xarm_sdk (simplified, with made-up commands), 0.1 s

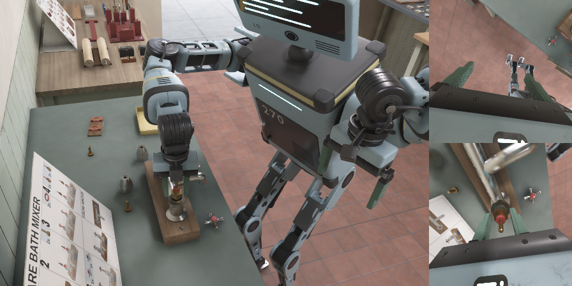R 519 -1 135, -1 1 -100, -86 50 1, 41. L 339 351 342, 0 0 -100, 0 -100 0, 110. Base. Camera 900 587 850, -51 -60 -62, -79 62 5
right.set_servo_cartesian([519.5, -0.7, 135.0, 179.4, 0.0, -120.3])
right.set_gripper_position(313)
left.set_servo_cartesian([338.6, 351.4, 342.3, -180.0, 0.0, 0.0])
left.set_gripper_position(850)
base.move(0.0, 0.0, 0.0)

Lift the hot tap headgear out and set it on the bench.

right.set_servo_cartesian([519.1, -0.7, 135.1, 179.7, -0.1, -146.2])
left.set_servo_cartesian([338.6, 351.5, 342.2, -179.9, 0.0, 0.0])
base.move(0.0, -0.1, 0.0)
